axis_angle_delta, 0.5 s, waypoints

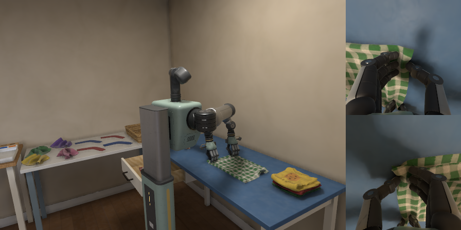R 604 21 857, -6 -12 -99, -14 -98 13, 18, tips 0 -15 142, 23 20 146, 0 21 146, -23 20 146. L 409 53 856, 3 -13 -99, 15 98 -12, 14, tips 0 14 141, 23 -18 145, 0 -18 145, -23 -16 145. Base. Camera -758 -1099 1559, 57 80 -21, 81 -59 -5

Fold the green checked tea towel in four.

right position: -0.1 0.0 -0.1; rotation: -0.77 0.64 0.08 0.2; gripper: 2.9; thumb: 0.0 -1.0 0.3; index: 0.0 0.3 0.1; middle: 0.0 0.1 0.1; ring: 0.0 0.3 0.1
left position: 0.0 0.1 -0.1; gripper: 2.9; thumb: 0.0 1.1 0.4; index: 0.0 -0.4 0.2; middle: 0.0 -0.4 0.2; ring: 0.0 -0.6 0.2
base: 0.0 0.0 0.0
